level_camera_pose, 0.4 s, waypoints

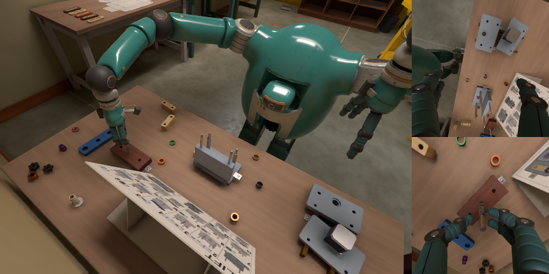R -263 558 473, 1 100 -1, 22 -1 -98, 25, tips 0 -22 145, 12 21 147, -12 20 147. L 381 349 341, -1 100 0, -38 0 -93, 126, tips 0 75 145, 12 -74 147, -12 -74 147. Base. Camera 682, 4 75 66, 100 -6 0
R434640368501600499522499402025t500500500i500500500m500500500 L595587335499600500462500407126t500500500i500500500m500500500 B500500500

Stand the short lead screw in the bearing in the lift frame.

R434645368501600499522499402025 L596587335
